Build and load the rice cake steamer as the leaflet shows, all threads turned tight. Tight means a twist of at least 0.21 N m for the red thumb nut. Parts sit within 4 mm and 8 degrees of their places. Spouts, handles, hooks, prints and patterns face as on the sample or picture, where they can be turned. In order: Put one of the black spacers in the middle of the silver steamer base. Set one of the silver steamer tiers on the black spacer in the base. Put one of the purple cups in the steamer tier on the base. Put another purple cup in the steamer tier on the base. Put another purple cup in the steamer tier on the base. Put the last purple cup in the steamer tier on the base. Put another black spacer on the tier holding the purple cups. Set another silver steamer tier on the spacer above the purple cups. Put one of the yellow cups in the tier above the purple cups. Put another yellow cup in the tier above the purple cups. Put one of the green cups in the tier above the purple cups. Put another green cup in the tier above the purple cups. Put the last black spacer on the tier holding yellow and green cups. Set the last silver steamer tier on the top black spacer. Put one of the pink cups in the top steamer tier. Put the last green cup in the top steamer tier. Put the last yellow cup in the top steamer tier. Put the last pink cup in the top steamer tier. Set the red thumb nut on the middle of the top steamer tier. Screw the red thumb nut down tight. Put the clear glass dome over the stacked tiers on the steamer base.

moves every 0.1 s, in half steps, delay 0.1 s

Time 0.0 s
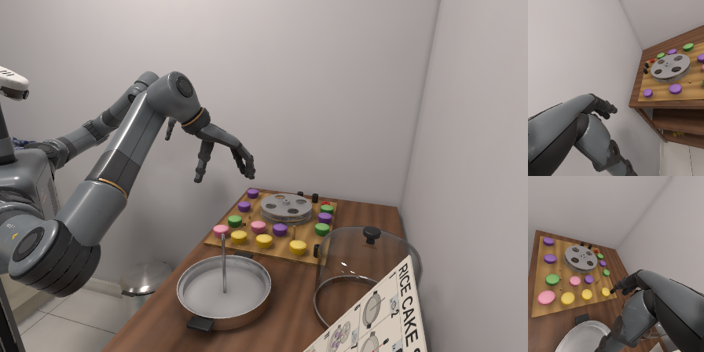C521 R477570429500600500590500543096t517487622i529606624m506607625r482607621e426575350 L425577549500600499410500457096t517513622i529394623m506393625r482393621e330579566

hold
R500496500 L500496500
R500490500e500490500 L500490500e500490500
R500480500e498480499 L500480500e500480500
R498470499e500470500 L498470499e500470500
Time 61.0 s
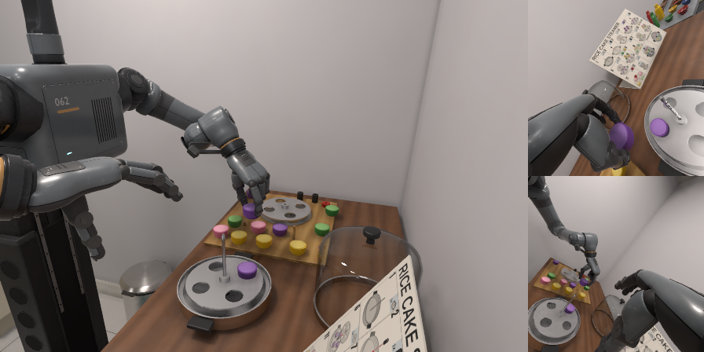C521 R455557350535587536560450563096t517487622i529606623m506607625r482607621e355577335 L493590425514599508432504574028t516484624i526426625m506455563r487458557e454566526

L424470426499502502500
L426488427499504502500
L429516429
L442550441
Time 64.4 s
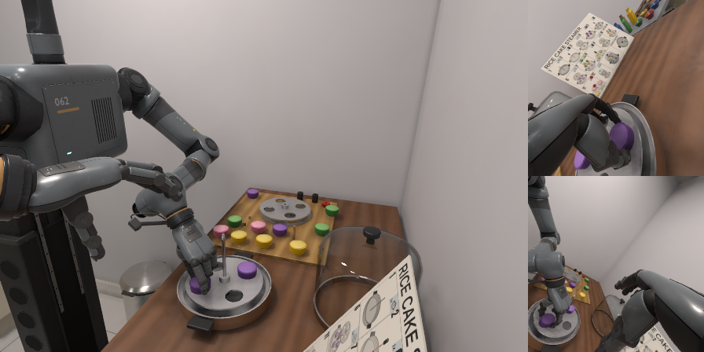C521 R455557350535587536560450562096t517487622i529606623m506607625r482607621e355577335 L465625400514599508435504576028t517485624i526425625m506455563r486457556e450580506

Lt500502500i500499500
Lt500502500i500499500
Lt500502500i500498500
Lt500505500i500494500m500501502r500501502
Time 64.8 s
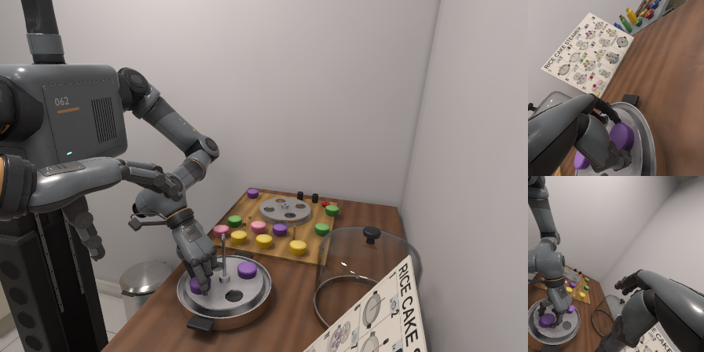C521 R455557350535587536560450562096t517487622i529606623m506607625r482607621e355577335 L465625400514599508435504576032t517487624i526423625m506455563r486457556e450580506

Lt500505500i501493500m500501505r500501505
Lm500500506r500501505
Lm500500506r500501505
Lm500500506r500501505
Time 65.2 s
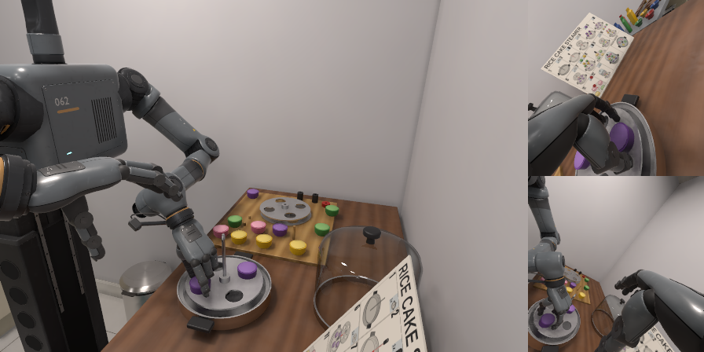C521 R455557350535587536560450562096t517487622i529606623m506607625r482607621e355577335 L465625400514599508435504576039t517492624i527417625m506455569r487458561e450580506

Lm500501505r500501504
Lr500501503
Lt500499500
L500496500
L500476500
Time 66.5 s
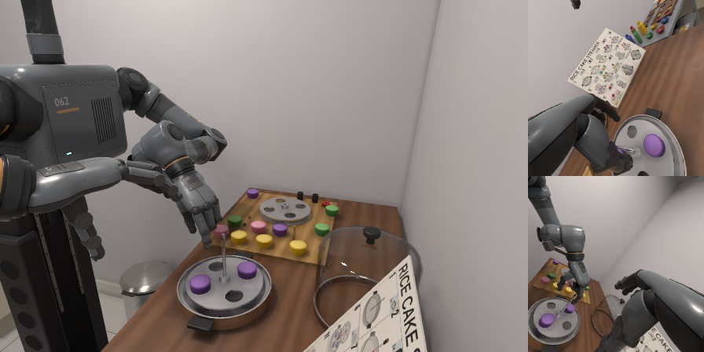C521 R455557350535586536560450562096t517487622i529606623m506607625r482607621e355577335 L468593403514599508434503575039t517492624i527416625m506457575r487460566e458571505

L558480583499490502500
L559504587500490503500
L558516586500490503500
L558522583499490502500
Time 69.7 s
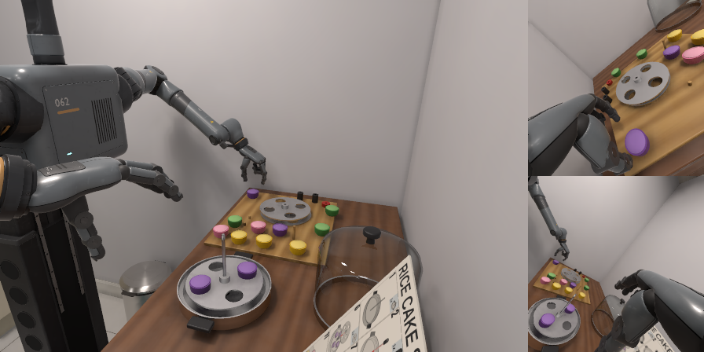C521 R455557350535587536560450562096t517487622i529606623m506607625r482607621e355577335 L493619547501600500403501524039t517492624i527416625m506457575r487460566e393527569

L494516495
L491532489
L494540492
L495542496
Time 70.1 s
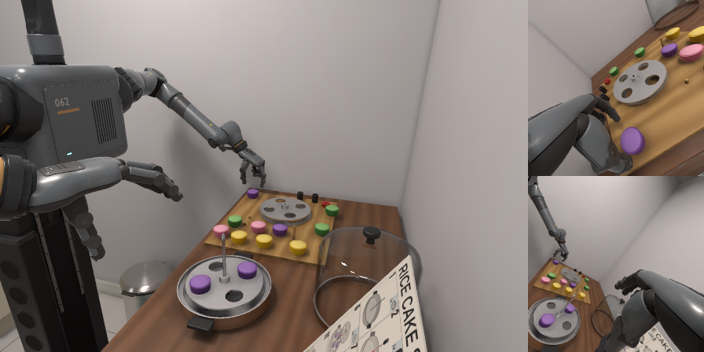C521 R455557350535587536560450562096t517487622i529606623m506607625r482607621e355577335 L492623545500600500403500524039t517492624i527416625m506457575r487460566e393530569

L497534497
L500522497
L500512500
hold
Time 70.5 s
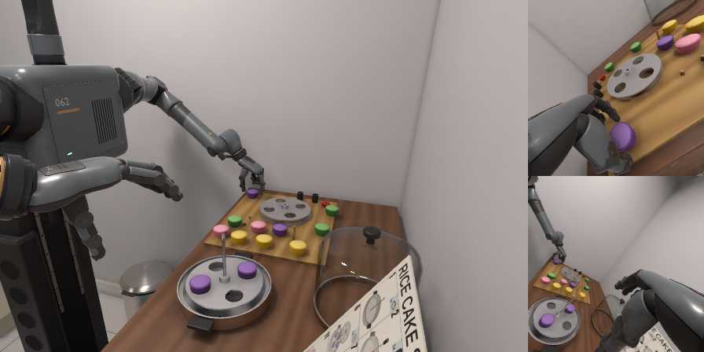C521 R455557350535587536560450563096t517487622i529606623m506607625r482607621e355577335 L492630545500600500403500524039t517492624i527416625m506457575r487460566e393537569

hold
L500500500
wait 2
Lt500499500i500503500
Lt500497500i500505500
Li500505500
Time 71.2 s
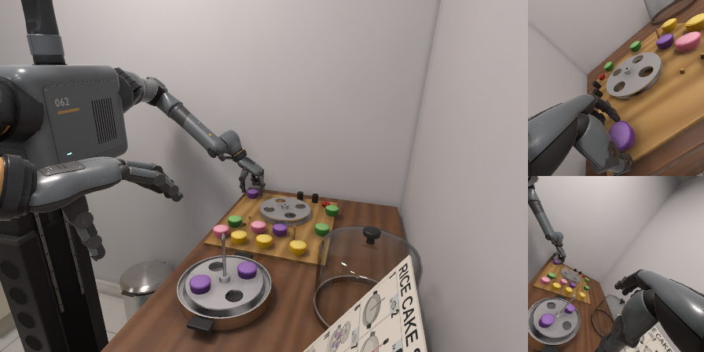C521 R455557350535587536560450562096t517487622i529606623m506607625r482607621e355577335 L492631545501600500403501524037t517491624i527418625m506457575r487460566e393538569

Lt500497500i500505500
Lt500497500i500505500
Lt500497500i500505500
Lt500497500i500505500
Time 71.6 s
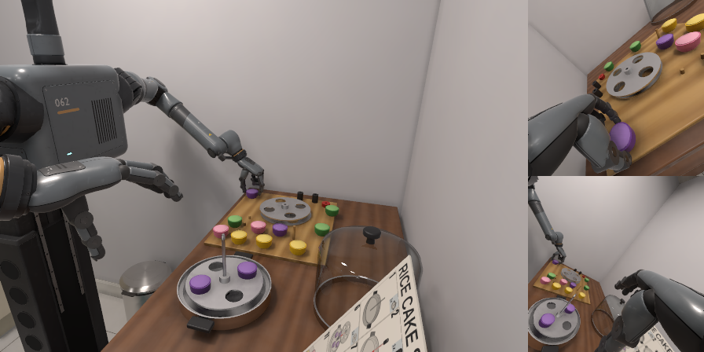C521 R455557350535587536560450562096t517487622i529606623m506607625r482607621e355577335 L492631545501600500403501524031t517488624i526424625m506457575r487460566e393538569

Lt500499500i500501500
Lt500495499i500505499m500500499r500500499
Lt500491499i499508498m500500497r500500497
L500496500t500490499i499510498
L502476494t501488499i499511498m500500497r500500497
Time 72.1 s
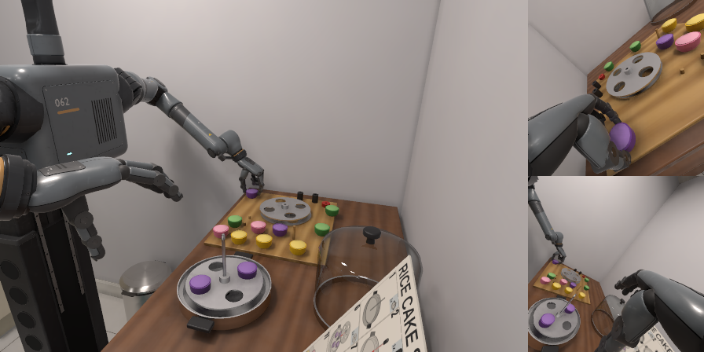C521 R455557350535587536560450562096t517487622i529606623m506607625r482607621e355577335 L492631545501600500403500524028t516486623i526427625m506456573r487460564e393537569

L503456484500498500500m500500497r500500497
L504456456m500500497r500500497
L508464427m500500497r500500497
L512476407501498498500
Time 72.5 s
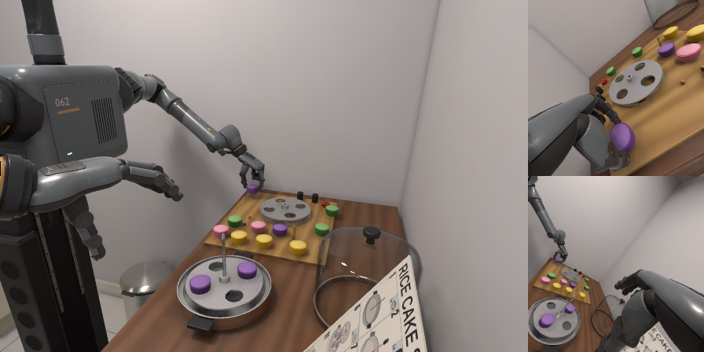C521 R455557350535587536560450563096t517487622i529606623m506607625r482607621e355577335 L492624540500600500403500524028t516486623i526427625m506456569r487460561e392535569

L513490397t502489499m500500497r500499497
L514494393498498499500
L514492393m500500497
L512492393500498500500t503489499m500499498r500499499
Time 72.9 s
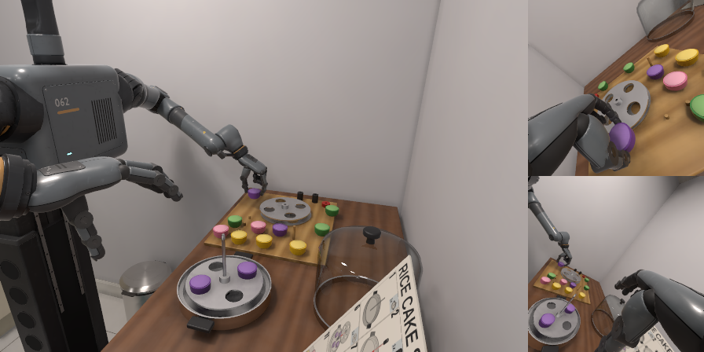C521 R455557350535587536560450563096t517487622i529606623m506607625r482607621e355577335 L495620515501600500402501522028t516486623i526427625m506456566r487459557e398550566

L512494393500498500500
L512494393498498499500
L512494393498498499500
L507494395500498500500
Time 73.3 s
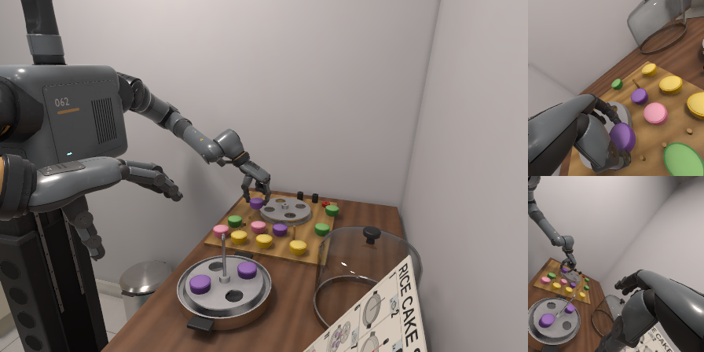C521 R455557350535587536560450563096t517487622i529606623m506607625r482607621e355577335 L498619491501600500402501521029t517486624i526427625m506455564r487458557e410565559

L503494394500498500500
L495494394497498500500
L486494395497498500500
L475494395
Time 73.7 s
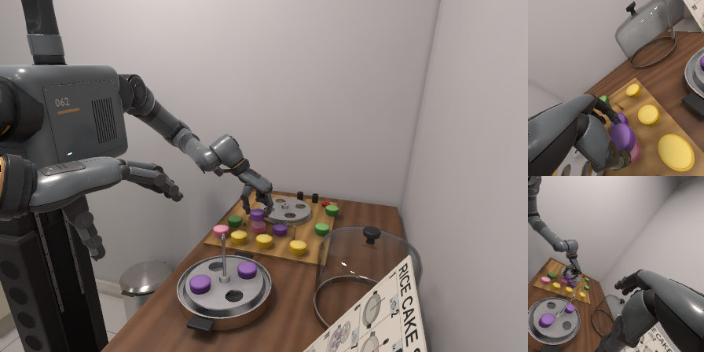C521 R455557350535587536560450562096t517487622i529606623m506607625r482607621e355577335 L497617467501600500402501519029t517486624i526427625m506455564r487458557e421578545

L468492397500498500500e539538431
L460492401e534534431
L453494405500498500500e525534429
L445494409e518532428
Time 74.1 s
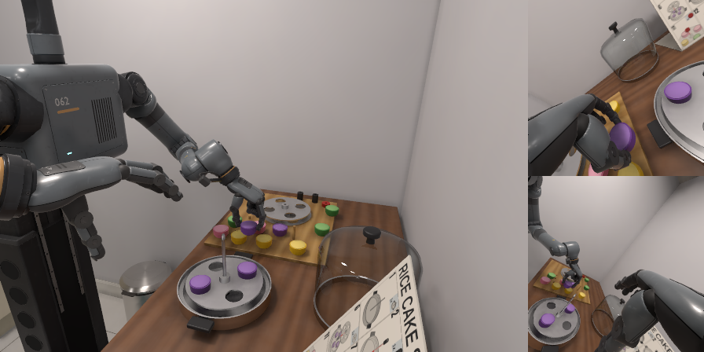C521 R455557350535587536560450563096t517487622i529606623m506607625r482607621e355577335 L489616445501600500402501518029t517486624i526427625m506455564r487458557e428587529

L440494410499498502500e514528427
L441496416e510524429
L446498426500498500500e506520433
L463510449e500514455
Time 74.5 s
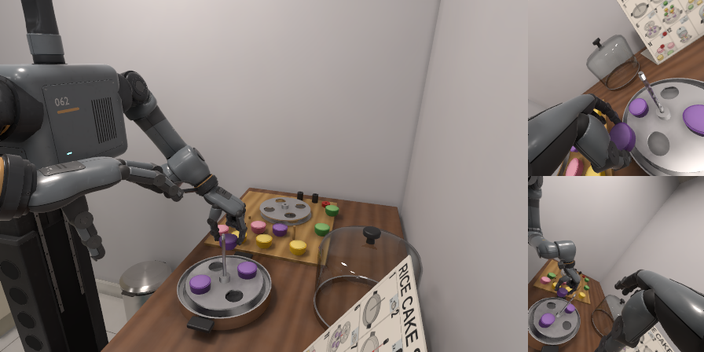C521 R455557350535587536560450563096t517487622i529606623m506607625r482607621e355577335 L477615426501600500401501516029t517486624i526427625m506455564r487458557e431592514

L478524473e496508480
L492524491
L498516499
L499510502
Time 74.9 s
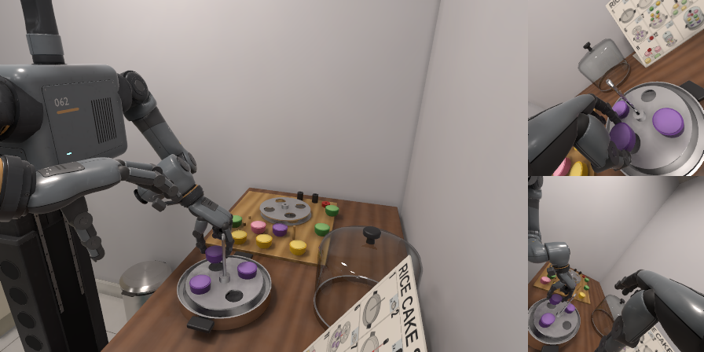C521 R455557350535587536560450562096t517487622i529606623m506607625r482607621e355577335 L472619420501600500401501516029t517486624i526427625m506455564r487458557e430593511

L499508502
L500506500
L502506501
hold
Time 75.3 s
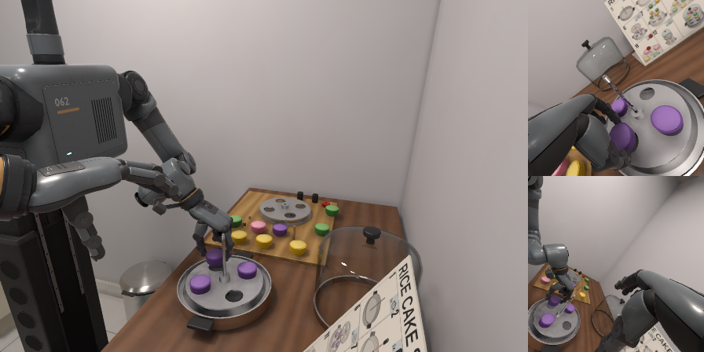C521 R455557350535586536560450562096t517487622i529606623m506607625r482607621e355577335 L472620420501600500401501516029t517486624i526427625m506455564r487458557e429594512

hold
L500500500
hold
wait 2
L500506500t500488499r500499500
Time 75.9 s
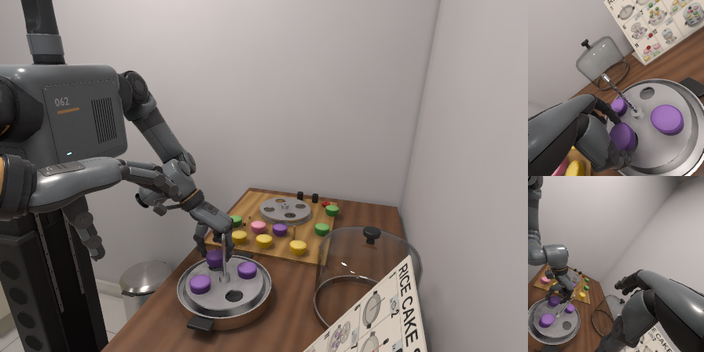C521 R455557350535587536560450562096t517487622i529606623m506607625r482607621e355577335 L472621420501600500401501516029t517486624i526427625m506455564r487458557e429594512

L500512497
L500514497
L500514500
L502512501
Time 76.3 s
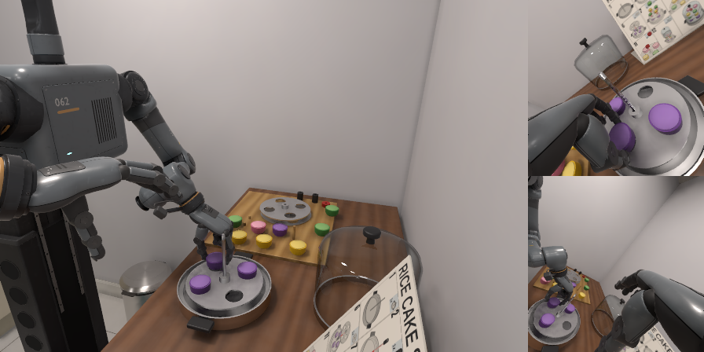C521 R455557350535587536560450562096t517487622i529606623m506607625r482607621e355577335 L472623420501600500401501516028t516486624i526427625m506455564r486457557e429594512

L502508501t503489499
L500504500
hold
hold
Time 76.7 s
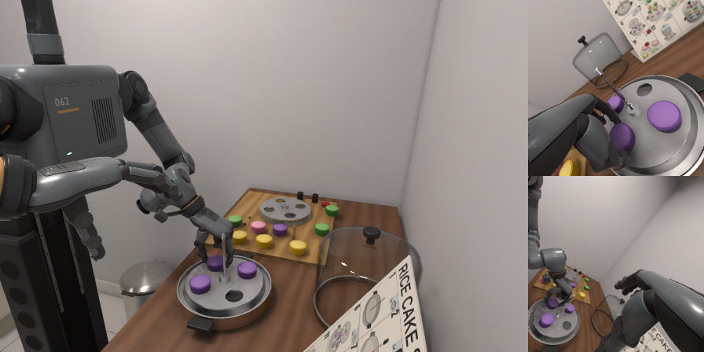C521 R455557350535587536560450562096t517487622i529606623m506607625r482607621e355577335 L473625420501600500401501516028t517486624i526427625m506455564r486457557e428594512

Lt501492499i499508498
Lt501497500i500503500
Lt500501500i500499500
Lt500501500i500499500
Lt500502500i500498500
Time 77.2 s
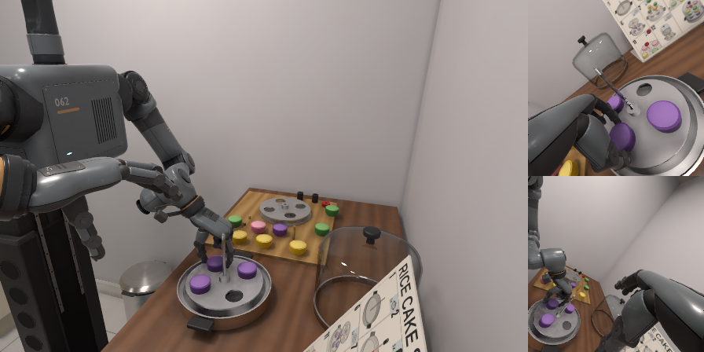C521 R455557350535587536560450562096t517487622i529606623m506607625r482607621e355577335 L473625420501600500401501516030t517487624i526425625m506455564r486457557e428594512

Lt500502500i500498500
Lt500505500i501493500m500500502r500501501
Li501492500m500501506r500501505
Lt500502500m500501507r500503506
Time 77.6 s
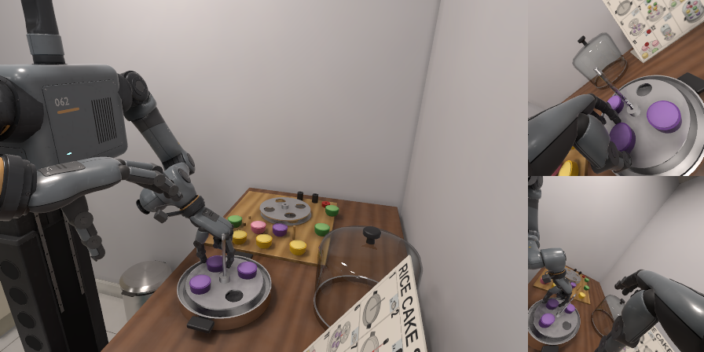C521 R455557350535587536560450562096t517487622i529606623m506607625r482607621e355577335 L473625420501600500401501516037t517491624i527420625m506456565r487458557e428594512

Lm500500507r500502506
Lm500500505r500501505
hold
Lr500500502
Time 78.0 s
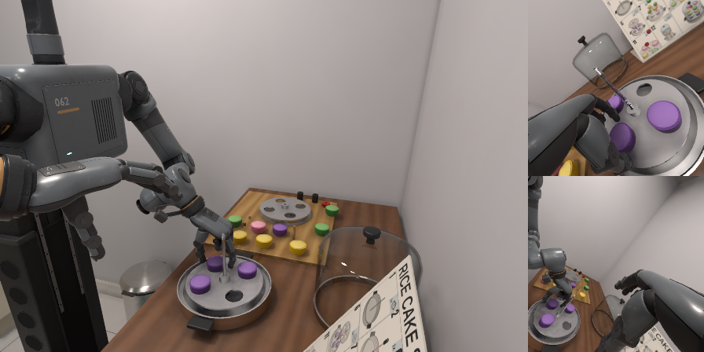C521 R455557350535587536560450562096t517487622i529606623m506607625r482607621e355577335 L473625420501600500401501516039t517492624i527416625m506456573r487460564e428594512

Lm500500501
L500498503
L503480505
L511464512500504500500
L526466531500514500500
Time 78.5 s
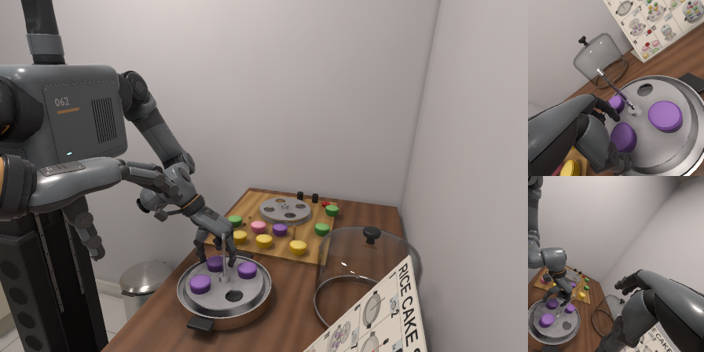C521 R455557350535587536560450562096t517487622i529606623m506607625r482607621e355577335 L473623421501600500401501516039t517492624i527416625m506457575r487460566e429594512

L543476551500522500500e515470564
L557488569500528500500e512458583
L563498577500530500500e506452587
L565502578500532500500
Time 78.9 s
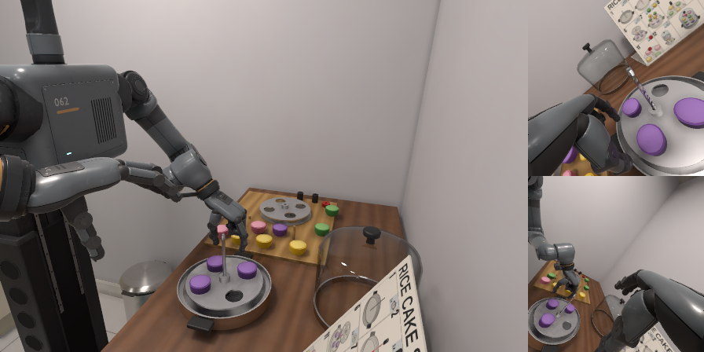C521 R455557350535586536560450562096t517487622i529606623m506607625r482607621e355577335 L484618433501600500406501533039t517492624i527416625m506457575r487460566e432585529

L563500577500532500500
L563502577500532500500
L565502578500532500500
L565500578499532502500
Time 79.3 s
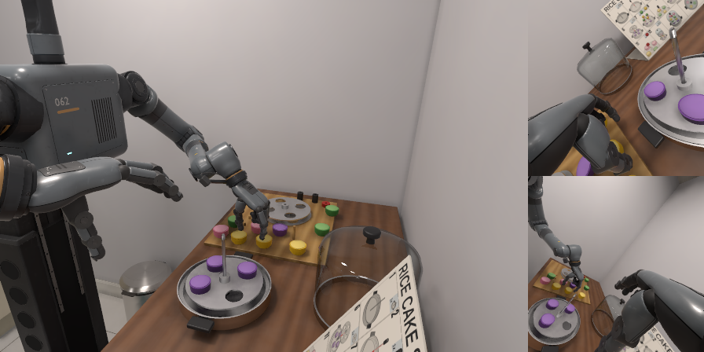C521 R455557350535586536560450562096t517487622i529606623m506607625r482607621e355577335 L496619448501600500415501553039t517492624i527416625m506457575r487460566e432575541

L566500577499532502500
L564502575500532500500
L561502573500530500500
L548500558500524500500
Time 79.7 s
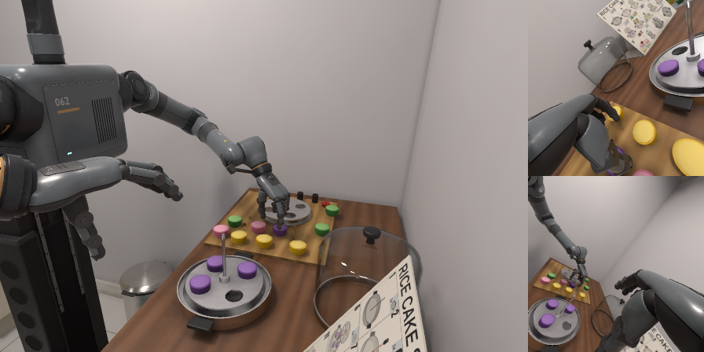C521 R455557350535586536560450562096t517487622i529606623m506607625r482607621e355577335 L512619466501600499433501574039t517492624i527416625m506457575r487460566e436558551

L532500539500516500500
L514500520502508501500
L505500507
L499500502500500500500
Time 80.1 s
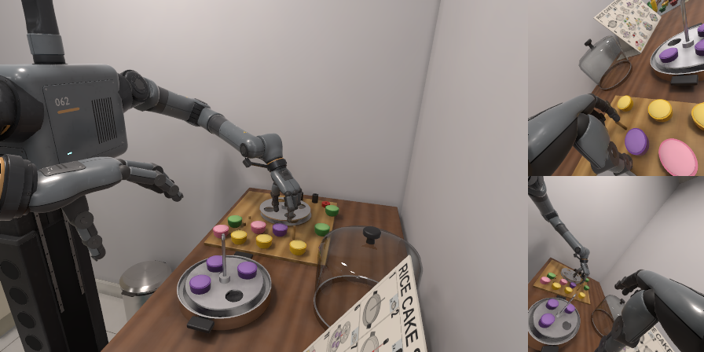C521 R455557350535587536560450562096t517487622i529606623m506607625r482607621e355577335 L519619474501600499441501581039t517492624i527416625m506457575r487460566e438554552

hold
L500500500
hold
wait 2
L491516495
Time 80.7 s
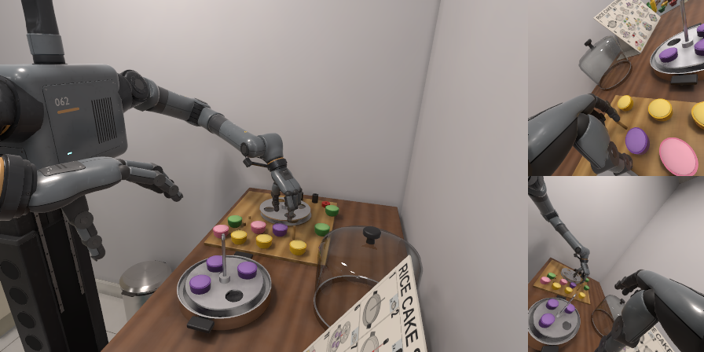C521 R455557350535587536560450562096t517487622i529606623m506607625r482607621e355577335 L519619474501600499441501581039t517492624i527416625m506457575r487460566e438554552

L487532491
L488542492
L493544496
L494538498
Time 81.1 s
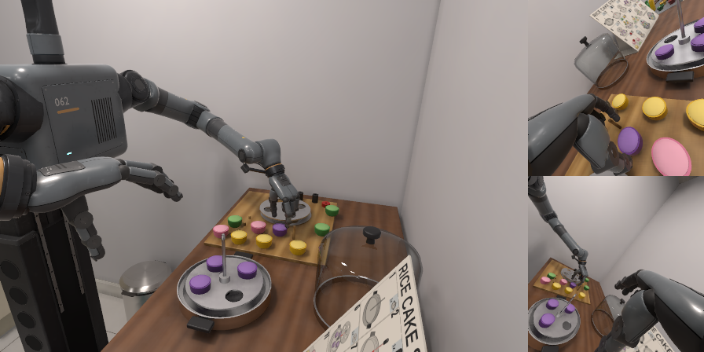C521 R455557350535587536560450562096t517487622i529606623m506607625r482607621e355577335 L517625472501600499441501581039t517492624i527416625m506457575r487460566e437557551

L497526500
hold
L500504500
hold
